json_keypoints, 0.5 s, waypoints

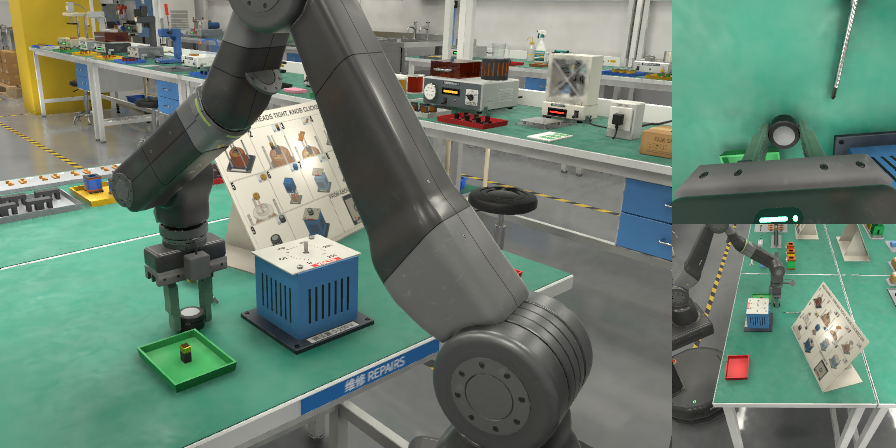R 529 -241 16, 0 0 -100, -58 -81 0, 41. Base. Camera 86 553 469, 25 -91 -32, -96 -26 1
{"arm": {"points": [528.8, -241.0, 136.4, 546.4, -216.3, 16.4, 511.2, -265.7, 16.4]}, "base": [0.0, 0.0, 0.000]}

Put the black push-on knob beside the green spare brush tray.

{"arm": {"points": [529.0, -240.9, 133.5, 557.9, -200.4, 13.5, 500.1, -281.6, 13.6]}, "base": [-0.2, 0.1, 0.000]}
